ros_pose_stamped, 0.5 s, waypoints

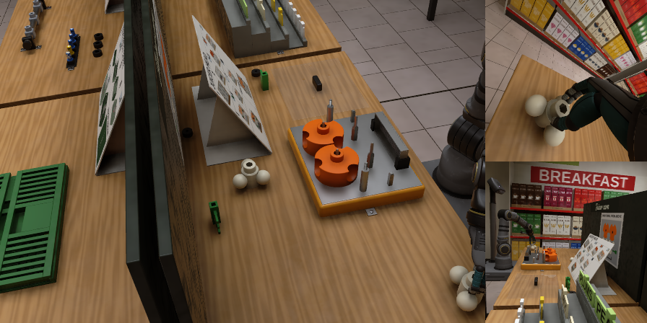R 260 375 67, 0 -1 -100, 50 86 0, 39, tips 13 15 105, 18 66 105, 3 68 105. Base. Camera 770 867 949, -9 -74 -67, -98 19 -8
pose: {position: {x: 0.2599, y: 0.3754, z: 0.0674}, orientation: {x: 0.260, y: 0.966, z: -0.002, w: 0.001}}
gripper: {position: 0.0390}
thumb: {thumb_x: 0.0130, thumb_y: 0.0150, thumb_z: 0.1045}
index: {index_x: 0.0178, index_y: 0.0655, index_z: 0.1054}
middle: {middle_x: 0.0035, middle_y: 0.0676, middle_z: 0.1051}
base: {forward: 0.0000, left: 0.0000, turn_left: 0.000}

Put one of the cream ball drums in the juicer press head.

pose: {position: {x: 0.2597, y: 0.3755, z: 0.0649}, orientation: {x: 0.263, y: 0.965, z: -0.002, w: -0.001}}
gripper: {position: 0.0360}
thumb: {thumb_x: 0.0128, thumb_y: 0.0160, thumb_z: 0.1045}
index: {index_x: 0.0176, index_y: 0.0628, index_z: 0.1054}
middle: {middle_x: 0.0034, middle_y: 0.0629, middle_z: 0.1051}
base: {forward: 0.0001, left: 0.0002, turn_left: 0.000}
